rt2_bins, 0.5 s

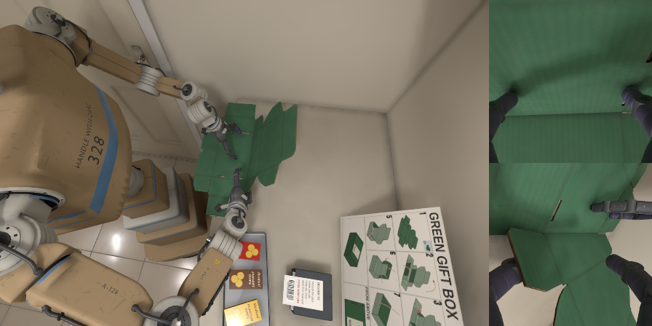R 443 -131 906, 32 75 -57, -19 64 74, 73, tips 0 -46 146, 0 44 147. L 458 53 857, 45 -18 -88, 38 93 0, 106, tips 0 61 146, 0 -62 146. Base. Camera 403 -403 1670, 7 41 -91, 97 -25 -4

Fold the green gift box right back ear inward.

0 125 171 144 143 171 100 111 128 130 127 128 128 128 129 127 128 155 187 133 70 128 128 128 128 128 129 128 128 128
